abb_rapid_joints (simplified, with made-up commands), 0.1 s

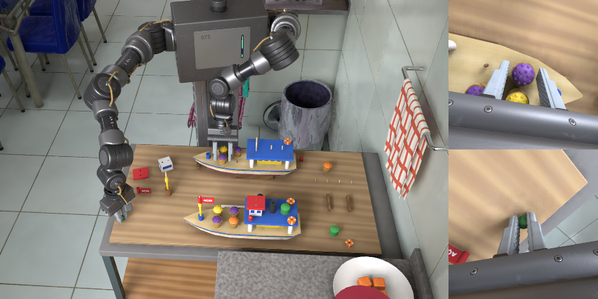R joints 95 32 -127 55 -63 23 75, 635 -436 26, 0 0 -100, 66 -75 0, 13. L joints 110 -14 -119 109 -58 -13 17, 463 -56 83, 38 -9 -92, -22 -97 0, 42. Torso joints 691. Base. Camera 1683 -233 1328, -71 11 -70, 16 99 -1
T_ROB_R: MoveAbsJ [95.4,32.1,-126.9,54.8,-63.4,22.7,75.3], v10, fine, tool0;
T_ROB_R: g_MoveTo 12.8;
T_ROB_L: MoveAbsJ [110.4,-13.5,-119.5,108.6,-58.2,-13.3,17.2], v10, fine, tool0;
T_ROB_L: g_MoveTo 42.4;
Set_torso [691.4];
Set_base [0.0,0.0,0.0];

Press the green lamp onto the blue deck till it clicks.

T_ROB_R: g_MoveTo 0.0;
T_ROB_L: MoveAbsJ [110.6,-13.5,-119.3,108.6,-58.2,-13.0,17.2], v10, fine, tool0;
T_ROB_L: g_MoveTo 47.4;
